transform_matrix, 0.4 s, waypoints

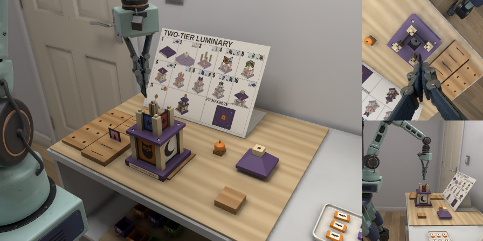R 465 62 1071, 0 0 -100, -85 52 0, 1. Base. Camera -156 -507 1447, 69 50 -53, 57 -82 -3
matrix: -0.522 -0.853 -0.001 0.465 -0.853 0.522 0.000 0.062 0.000 0.001 -1.000 1.071; gripper: 0.001
base: 0.000 0.000 0.000

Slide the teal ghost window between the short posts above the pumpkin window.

matrix: -0.103 -0.995 0.003 0.490 -0.995 0.103 -0.006 0.027 0.006 -0.004 -1.000 1.083; gripper: 0.000
